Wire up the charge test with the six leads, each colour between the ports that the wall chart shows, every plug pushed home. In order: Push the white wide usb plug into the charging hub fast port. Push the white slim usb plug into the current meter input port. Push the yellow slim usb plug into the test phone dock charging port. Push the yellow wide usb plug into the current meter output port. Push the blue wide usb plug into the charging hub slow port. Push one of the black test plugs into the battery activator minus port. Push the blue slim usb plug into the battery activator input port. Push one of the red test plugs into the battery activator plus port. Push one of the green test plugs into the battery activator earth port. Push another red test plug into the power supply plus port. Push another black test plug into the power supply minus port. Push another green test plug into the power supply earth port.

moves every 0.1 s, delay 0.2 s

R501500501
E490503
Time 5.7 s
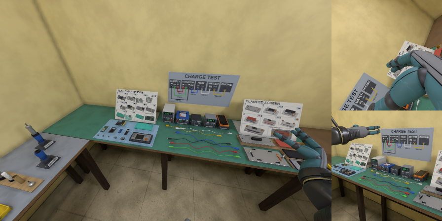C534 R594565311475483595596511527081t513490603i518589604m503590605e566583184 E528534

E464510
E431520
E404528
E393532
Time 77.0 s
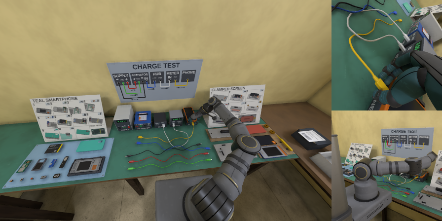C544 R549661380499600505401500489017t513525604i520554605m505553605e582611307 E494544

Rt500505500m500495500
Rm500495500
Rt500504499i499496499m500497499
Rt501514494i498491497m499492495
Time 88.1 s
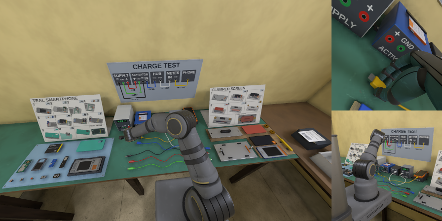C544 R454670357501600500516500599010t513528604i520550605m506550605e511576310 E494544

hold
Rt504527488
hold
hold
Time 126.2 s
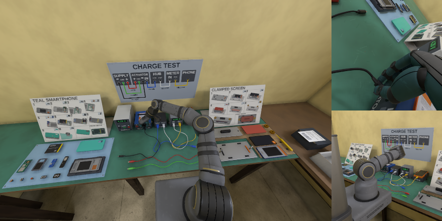C544 R460661371500600500403500476005t515530604i518549606m503547605e541602327 E494544

R502500509
R502500508
R502500507502500501500
R502500507503500501500
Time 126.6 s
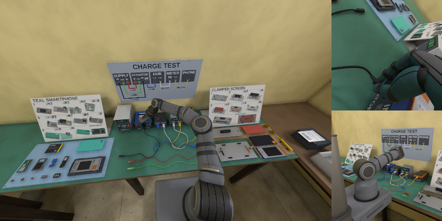C544 R460661372500600499403500475004t518532604i518550606m503547605e539603327 E494544

R502500507504501500500
R502500507504501500500
hold
hold
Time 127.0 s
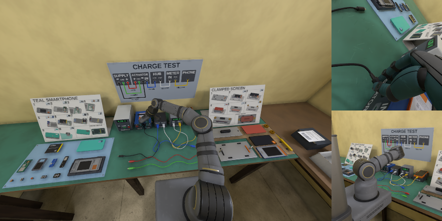C544 R460661373500600503403501475000t519535603i518549606m503546604e540602327 E494544

R501502502
R501502500
R501502497
R501502496
hold
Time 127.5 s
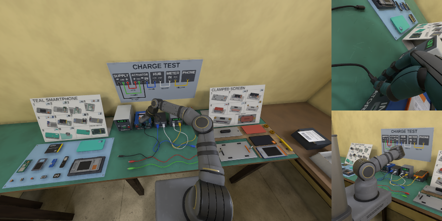C544 R460661373500600504403501475000t519535603i518549606m503546605e541601327 E494544

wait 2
Rt500510496i500493498m500495498
R501502499t501500500i500501500m500499500
Rt500499500m500501500
R501502499500501500500t500498500i499502500m500502500
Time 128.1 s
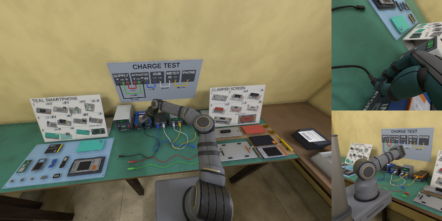C544 R460661372500600505403501476000t518535603i518549606m503546605e541601326 E494544

R501502497500508500500t500498500i500502500m500503500
R501502496500514501500t500497500i500503500m500503500
R501501496500512501500t498492500i501506499m500508500
Rt496491501i501505499m501509500
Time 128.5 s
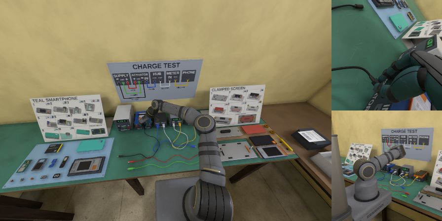C544 R460661371500600505401501484007t517531603i518551606m503549605e543599325 E494544

Rt495491501i502503500m502506500
Rt497496501m502501500
Rt499499500
Rt500504501i501497500
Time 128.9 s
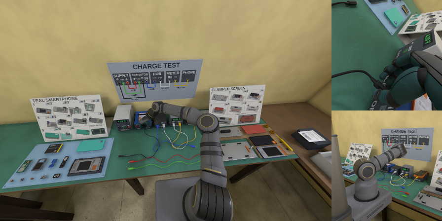C544 R460661371499600505401500489022t513522604i520556606m505556605e545598325 E494544

Rt500505501i500494500m501496501
Rt500505500i500494500
Rt500506500i500494500m500496501
Rt500506500i500494500m500494500
Rt500505500m500494500
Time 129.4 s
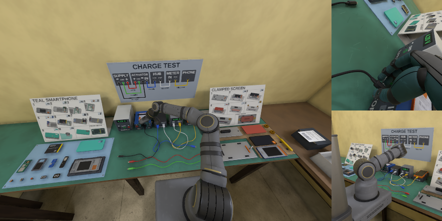C544 R460661371499600505401500489012t513527605i520550606m506552606e545598325 E494544

Rt500500499i500499499m500494499
Rt500505499i499496499m500498499
Rt501516495i498491497m499494497
Rt503527489i497486495m499490494
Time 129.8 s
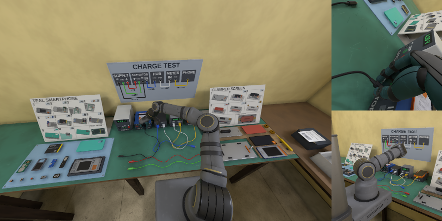C544 R460661371499600505401500489009t513527605i520548606m506548606e545598325 E494544

Rt504533484i496483493m499486492
hold
Ri496483492
hold
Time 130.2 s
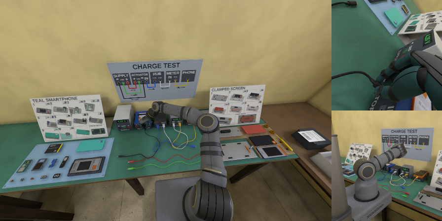C544 R460661371499600505401500489004t513530605i519547606m508547605e545598325 E494544

Ri497485493
Rt502520490i496494497m497491495
Rt501509495i497498499m497493497
Rt501508497i497498500
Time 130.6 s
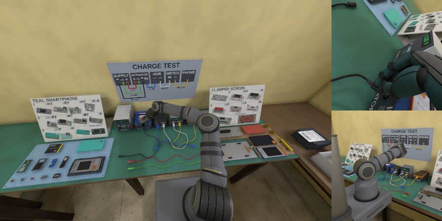C544 R460661371499600505401500489000t513542601i521538603m507545604e545598325 E494544

Rt503508496
Ri498495498
hold
hold
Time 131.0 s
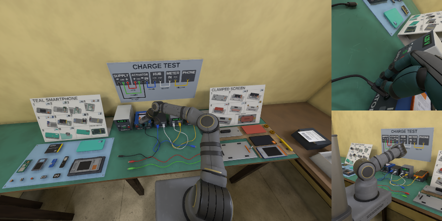C544 R460661371499600505401500489000t512542601i519541604m505545604e545598325 E494544

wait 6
Rt501485503i502511501m500506501
R501500502t500481503i503515501m500511501
Rt500481503m500510501
R502501501t499481504i500508501
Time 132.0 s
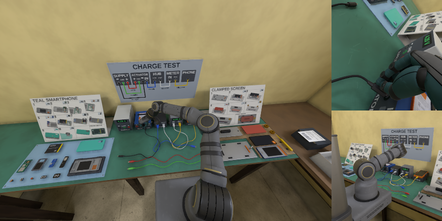C544 R460661371499600505401500489000t513539601i520548605m505550605e545598325 E494544

Rt499486502
Rt501497501
R501501499504500500500t501501500
R501502499508499501500
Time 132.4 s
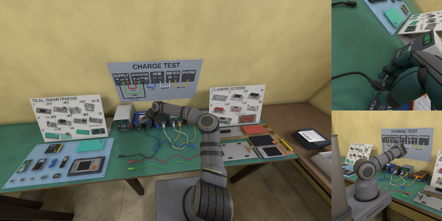C544 R460661371499600505401500489023t512520604i521556606m505556605e545598325 E494544

R502503499511498501500t500502500
R501503499511498502500
R501503499507499501500
hold
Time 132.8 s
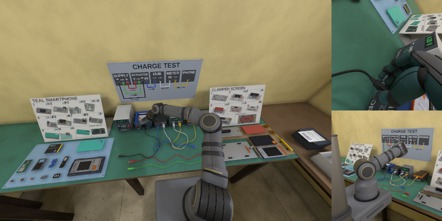C544 R460662371498599517401500487021t513523605i520556606m505556605e547595324 E494544

R500500500501500500500
R500499500
hold
R501499500499500500500t500503500i500495499m500497500
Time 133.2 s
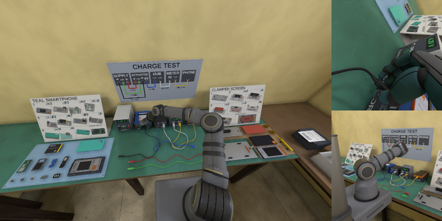C544 R460663371498598520401500487020t513523605i520556606m505556605e548595323 E494544

R501499501496500500500t500505500i500493499m500495500
R500498501494500499500t500505500
R500498500494500499500t500505500i500495500m500495500
Rt500505500i500496500m500495500
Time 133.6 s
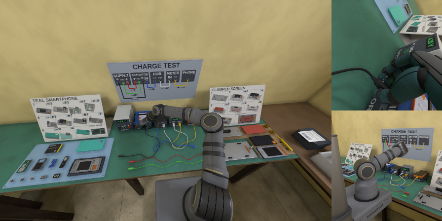C544 R461662371498599516401500487012t513527605i520550605m505552605e547596324 E494544

Rt500500499i499500500m500495500
Rt501506498i499497499m500498499
Rt502517494i498492497m500494496
Rt503526489i498488495m500490494
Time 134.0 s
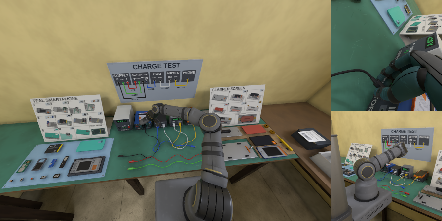C544 R460662371499599513401500487009t512527605i520549605m505549606e547596324 E494544

Rt504528487i497487494m499488493
Ri497487494
hold
Rt503526488m500488494
hold
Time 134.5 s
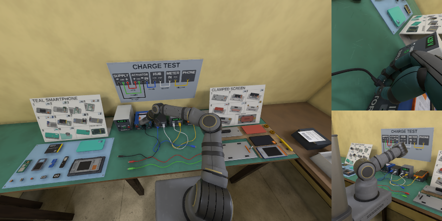C544 R461662371499599513401500487006t513530604i519548605m504548605e547596324 E494544

hold
Rt505526488
hold
hold
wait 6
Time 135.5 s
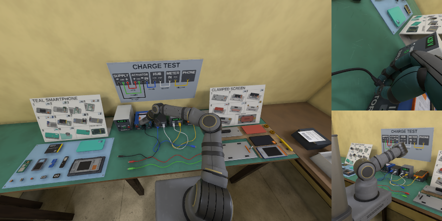C544 R461662371499599513401500487006t513530604i519548605m505549605e547596324 E494544

R500498502493501499500
R499497504487503499500
R499498504488502499500
hold
hold
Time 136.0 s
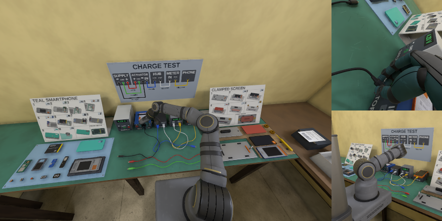C544 R460662371500600501401500489006t514530604i519549605m505548605e543599326 E494544

R501499501
hold
R501499502
R502499504
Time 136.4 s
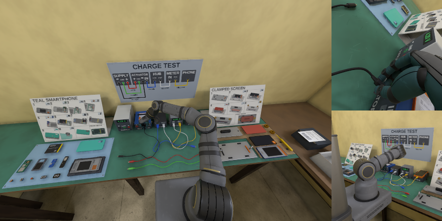C544 R460662371500600500401500489006t514530604i519549605m505548605e543600326 E494544

R502500506
R502500508
R502500509
R502499509
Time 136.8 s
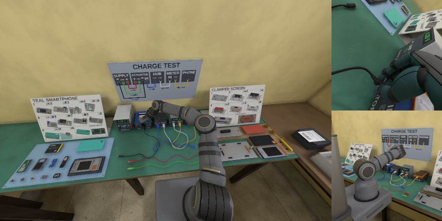C544 R460662372500600499401500488006t515531604i520550605m505549605e542600326 E494544

R502499508501501500500
R502499507502501500500
R502500507503501500500
R502500507504501500500
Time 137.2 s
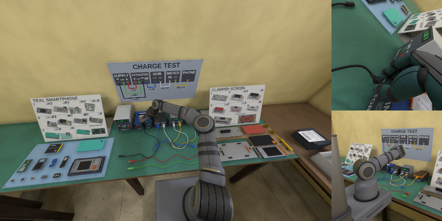C544 R460661373500600500401500488006t517531604i520550605m505549605e542601327 E494544

R502499508504501501500
Rt498525488
R502499507t496526488
R501499504
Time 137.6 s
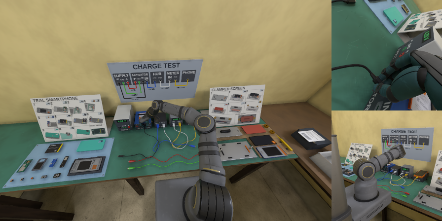C544 R460662374500600503401500488006t517531604i520550605m506549605e542600327 E494544

R502499502t496526487m499492496
R501499500
R501499499
R500499499
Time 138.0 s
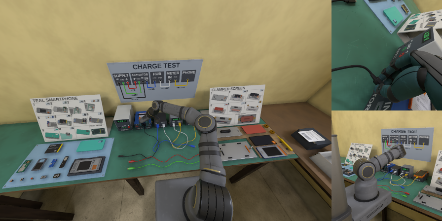C544 R460662373500600504401500488006t515531604i519550605m505550605e543600326 E494544

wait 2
Rt502519492i498489496m500493497
Rt500507498i499496499m500498499
Rt500499500i500501500m500501500
R500497499t499499500m500501500
R501492497t499499500i500502500m500502500
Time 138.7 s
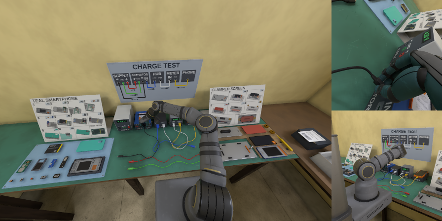C544 R460661372499600504401500489008t515530604i519550605m505550606e544599325 E494544

R502485493t500499500i500503500m500503500
R503480484t500497500i500503500m500503500
R504477476500502500500t500496500i501502500
R508478469500508500500t499497500
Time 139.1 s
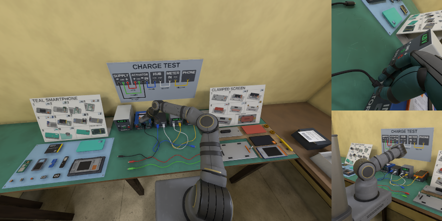C544 R461657370499600504401500489013t514528605i519553605m505553606e546596324 E494544

R514482467500515500500
R526488472499520500500
R535493479499522501500
R542497488499522501500
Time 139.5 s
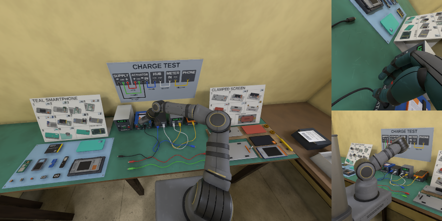C544 R464651360500600505400500502017t513525605i520554605m505554606e554582316 E494544

R544498493499521500500
R544499497499521500500
R544499498499521500500
R544499499499521500500
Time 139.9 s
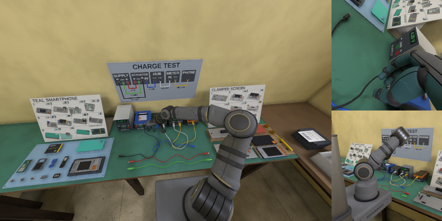C544 R479649355500600504405499530017t513525605i520554605m505554606e562571302 E494544

R545499499499521500500
R544499499499521501500
R544500498499521500500
R544499498499521500500
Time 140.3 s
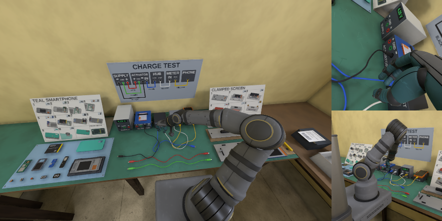C544 R496649354501600503416499555017t513525605i520554605m505554606e565563289 E494544

R545499499499521500500
R545499499500521500500
R544500499500521500500
R544500498499521500500
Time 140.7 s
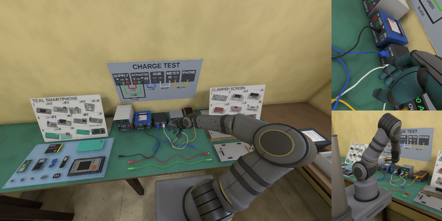C544 R513649354501600502435499576017t513525605i520554605m505554606e564558277 E494544

R544499498499521500500
R545499499499522500500
R544499499500521500500
R544500499500521500500
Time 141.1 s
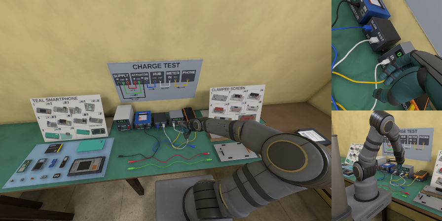C544 R529649353501600502458499591017t513525605i520554605m505554606e561555269 E494544

R544499498500521500500
R544499498499522500500
R545499498499522500500
R544500499499521500500
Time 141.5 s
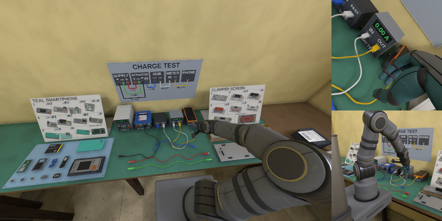C544 R546648352500600501484499599017t513525605i520554605m505554606e556553265 E494544

R543499499500520500500
R538499500500518500500
R532499499500516499500
R519499500
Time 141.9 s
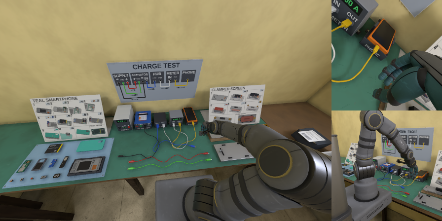C544 R562648351500600501511500599017t513525605i520554605m505554606e552552265 E494544

hold
R502500501500501500500
hold
hold
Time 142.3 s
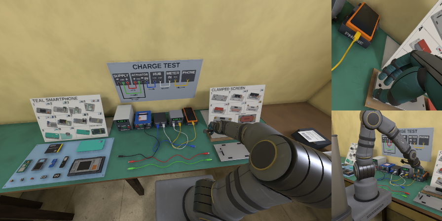C544 R568648351500600501522499597017t513525605i520554605m505554606e550551267 E494544

R500500500
hold
hold
B500501500
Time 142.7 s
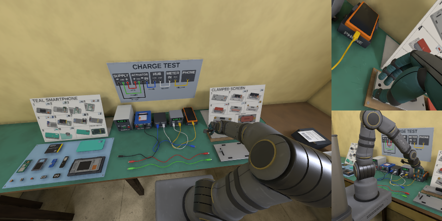C544 R569648351500600501523499597017t513525605i520554605m505554606e550551267 E494544

B497509500
B491523500
B486536501
B483544501
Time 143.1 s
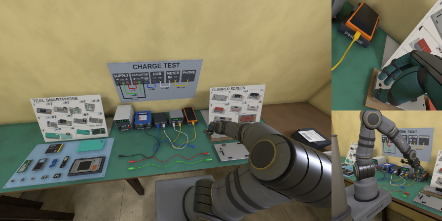C544 R568648351500600500523500597017t513525605i520554605m505554606e547551265 E494544

B483545500
B486539500
B491526500
hold
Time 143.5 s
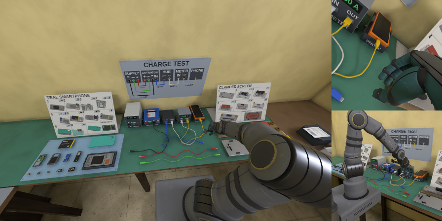C544 R569648351500600501523499597017t513525605i520554605m505554606e549551266 E494544

hold
hold
hold
hold
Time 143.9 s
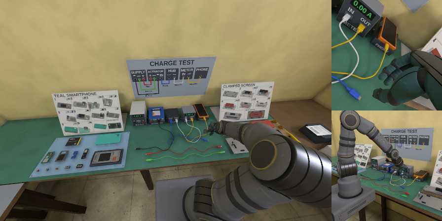C544 R569648351500600501523499597017t513525605i520554605m505554606e550551266 E494544

hold
R500509501
R499517501t500497500i500502500m500502500
R498522502499499500500
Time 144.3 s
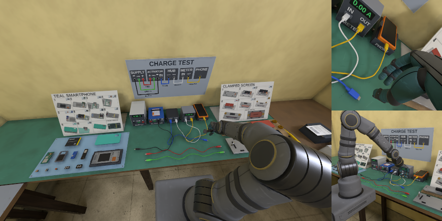C544 R569648351500600501523499597017t513525605i520554605m505554606e550551267 E494544

R499520502
R499513502
hold
hold
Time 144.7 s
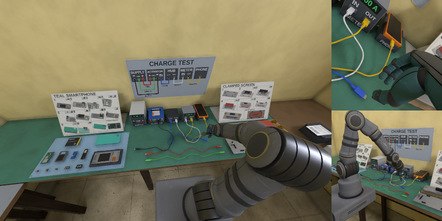C544 R568656351500600500522500598021t513522605i520556605m505556606e551552273 E494544

hold
R504507500i500501500m500501500
R507515499
R506523499
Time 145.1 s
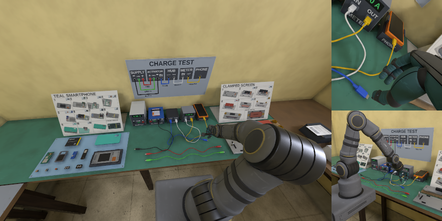C544 R568656352500600500522500598022t513522605i520556605m505556606e551552274 E494544

R502527500
R498526501
R496522501
R493514501
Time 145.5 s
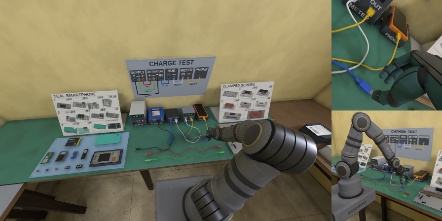C544 R570665351500600500522500598022t513522605i520557605m505557606e556556281 E494544

R491508502
R493504502
hold
R499501500
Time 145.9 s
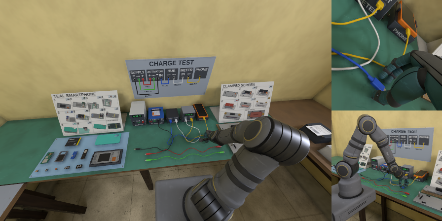C544 R567670352500600500522500598022t513522605i520557605m505557606e558558284 E494544

R500501500t500499500
hold
hold
Rt500505500i500495500m500495500e505502499
hold
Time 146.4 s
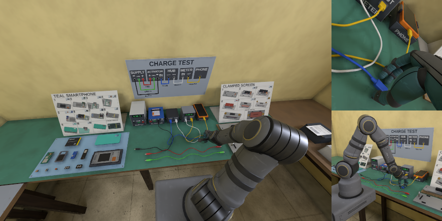C544 R567670352500600500522500598022t513522604i520557605m505557605e558558284 E494544

Ri500494500m500494500
Rt500505500i500494500m500494500
Rt500505500i500494500m500494500
Ri500493500m500494500
